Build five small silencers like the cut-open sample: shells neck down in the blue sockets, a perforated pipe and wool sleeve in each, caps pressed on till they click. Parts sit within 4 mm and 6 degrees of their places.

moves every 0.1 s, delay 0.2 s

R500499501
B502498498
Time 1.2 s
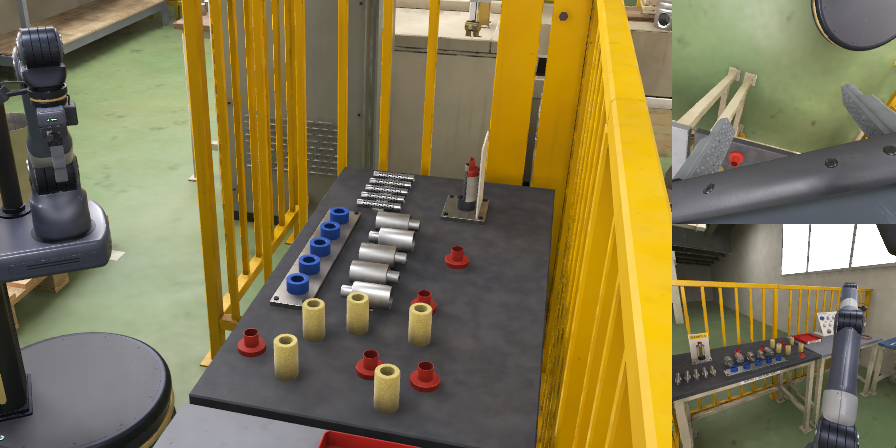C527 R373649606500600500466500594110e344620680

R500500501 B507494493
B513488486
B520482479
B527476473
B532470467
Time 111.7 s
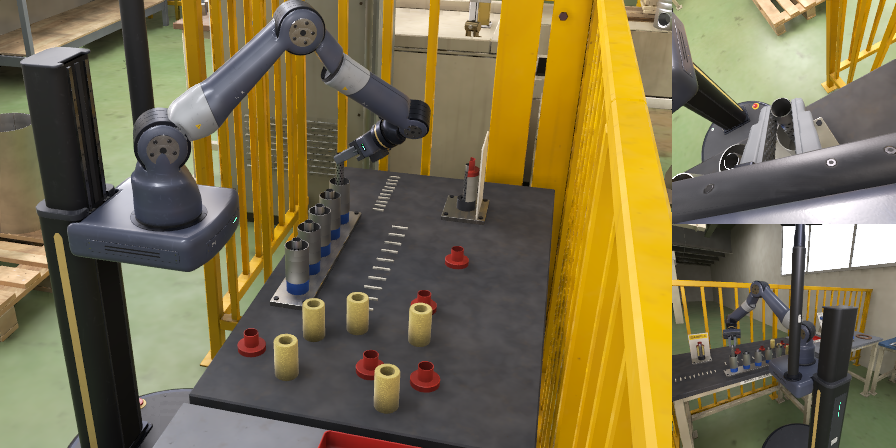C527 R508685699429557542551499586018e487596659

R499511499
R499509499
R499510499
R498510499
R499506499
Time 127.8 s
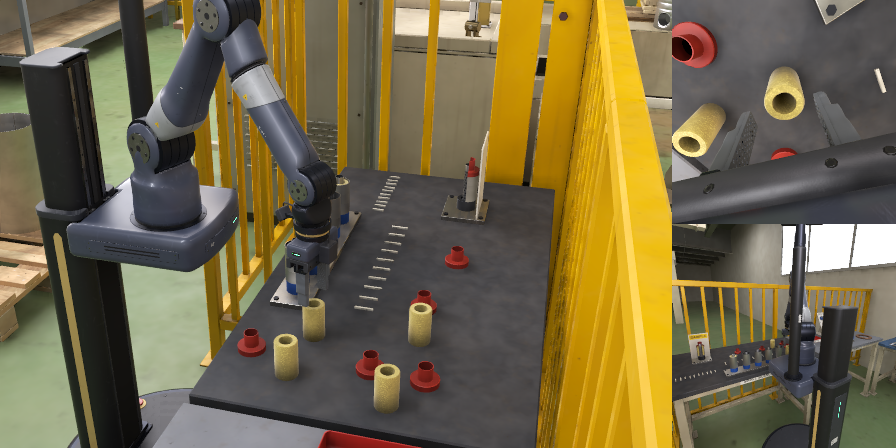C527 R494705578500600500551500586060e458576607

R500510500
R500505500500500500460
R499501500499500499460
R499500500499500499460
R499500500500500500460
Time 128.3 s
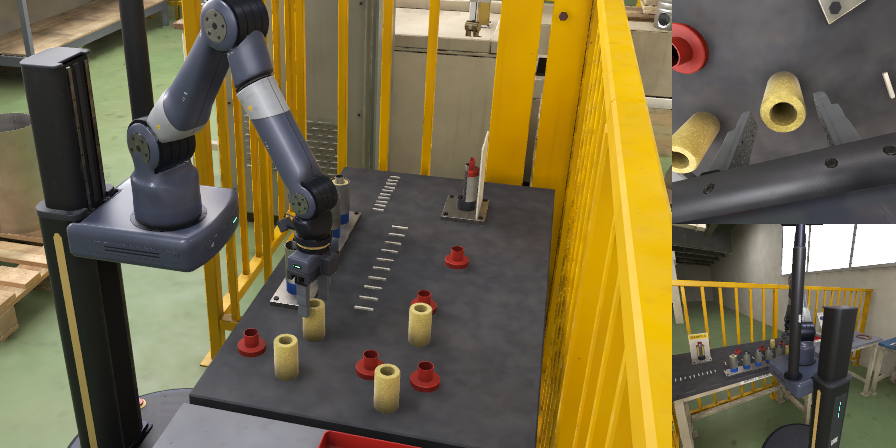C527 R495709578500600500551500586051e460579605

R499500501500500500460
R499500501500500500490
R499500501500500500490
R499500500501500500490
hold
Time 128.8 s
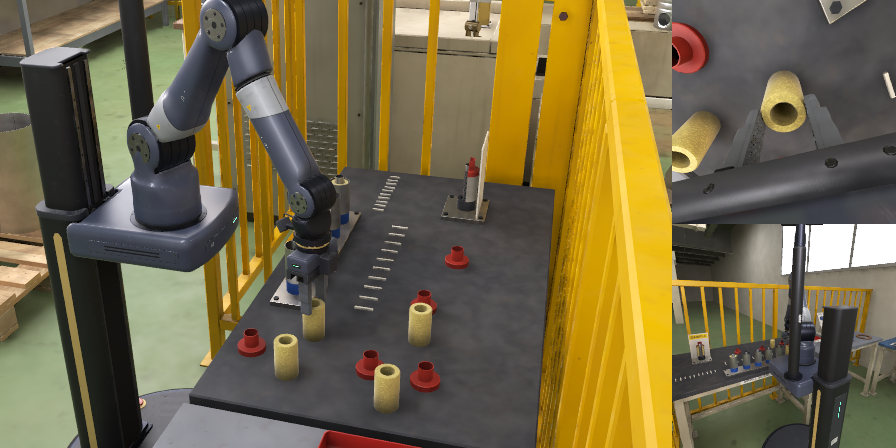C527 R495709578501600499551500586042e460579605

hold
hold
R499494500
R499485501
R500472504
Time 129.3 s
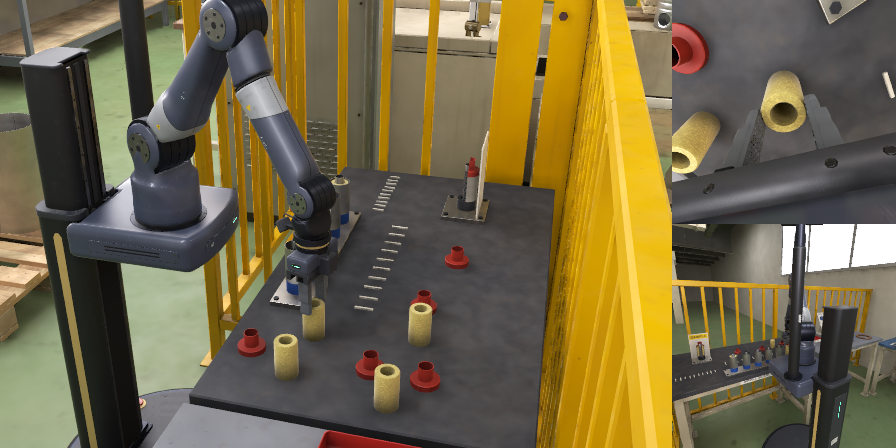C527 R494709578501600500551499586042e460578605

R500461509
R501455518
R501456527
R502462535
R502467542
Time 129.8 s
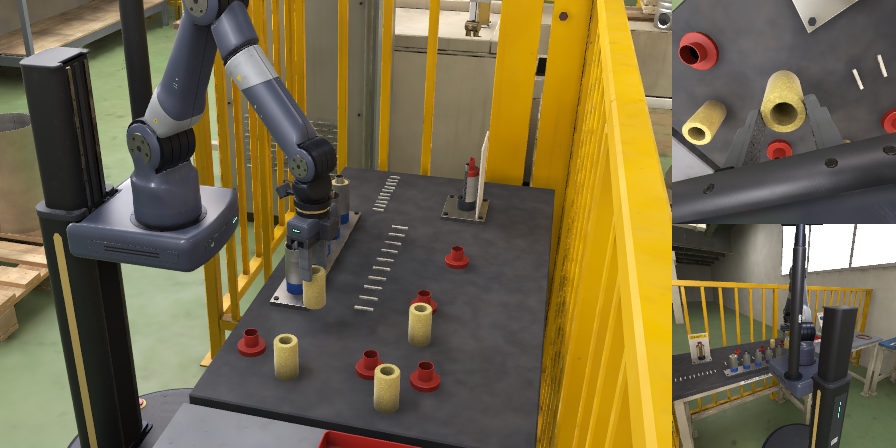C527 R495689585501600500551500586042e449567618

R503474548
R502480551
R503485553
R503488553
R503491554
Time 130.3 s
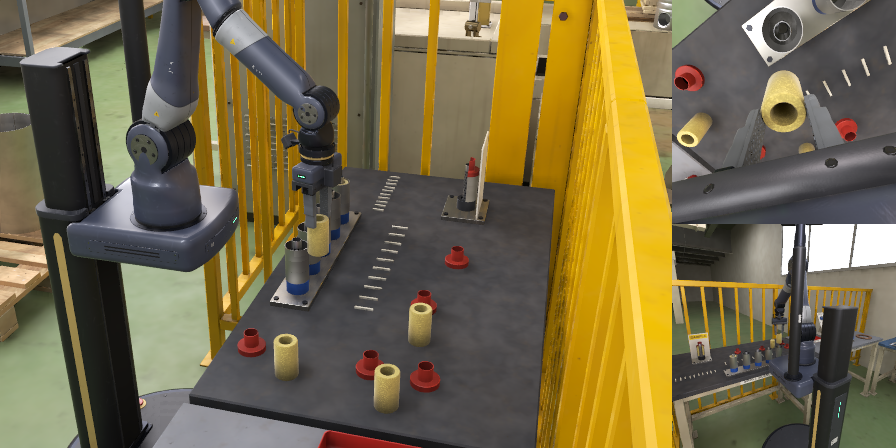C527 R497676611501600500551500586042e438561633

R503493555
R504496554
R504497555
R504497555
R503497554
